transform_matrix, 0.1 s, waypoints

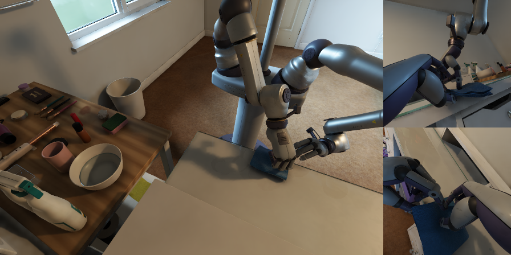R 455 228 759, -3 -2 -100, 74 67 -4, 10, tips 16 28 137, 24 74 138, 6 37 99, -11 30 89. L 414 251 768, 69 -62 -36, -43 4 -90, 26, tips 16 -18 137, 25 -84 138, 5 -37 99, -11 -31 88. Camera 924 191 1358, -56 -40 -73, -54 84 -5
right matrix: -0.670 0.742 -0.026 0.455 0.743 0.669 -0.024 0.228 0.000 -0.035 -0.999 0.759; gripper: 0.010; thumb: 0.016 0.028 0.137; index: 0.024 0.074 0.138; middle: 0.006 0.037 0.099; ring: -0.011 0.030 0.089
left matrix: -0.578 -0.429 0.694 0.414 -0.780 0.042 -0.624 0.251 0.239 -0.902 -0.359 0.768; gripper: 0.026; thumb: 0.016 -0.018 0.137; index: 0.025 -0.084 0.138; middle: 0.005 -0.037 0.099; ring: -0.011 -0.031 0.088

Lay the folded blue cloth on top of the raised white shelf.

right matrix: -0.660 0.750 -0.032 0.453 0.751 0.659 -0.030 0.228 -0.001 -0.044 -0.999 0.755; gripper: 0.012; index: 0.025 0.077 0.140; middle: 0.005 0.037 0.099
left matrix: -0.578 -0.429 0.694 0.411 -0.780 0.042 -0.624 0.252 0.239 -0.902 -0.359 0.765; gripper: 0.018; thumb: 0.017 -0.023 0.137; index: 0.024 -0.080 0.138
